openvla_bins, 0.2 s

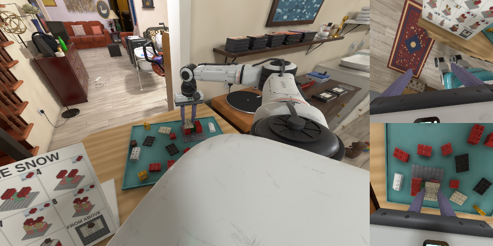R 17 -7 714, 0 76 65, -98 13 -16, 40. L -301 251 -63, 0 76 65, 50 -56 66, 128. Base. Head -60 40. Camera 533, 0 -76 -65

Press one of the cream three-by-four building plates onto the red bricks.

128 129 128 128 128 128 58 128 128 128 128 128 128 255 128 128 128 128 128
